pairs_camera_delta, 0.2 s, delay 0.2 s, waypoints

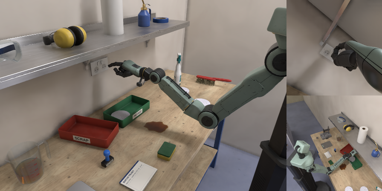R -148 -119 1267, -65 36 67, -53 -85 -4, 0, tips 41 93 113, 37 132 145, 7 48 77, -13 45 71. Camera 742, 0 -89 -46

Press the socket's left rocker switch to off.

position x=-48 y=-17 z=+26 thumb thumb_x=+0 thumb_y=+0 thumb_z=+0 index index_x=+0 index_y=+1 index_z=+0 middle middle_x=+0 middle_y=+0 middle_z=+0 ring ring_x=-1 ring_y=+0 ring_z=+0
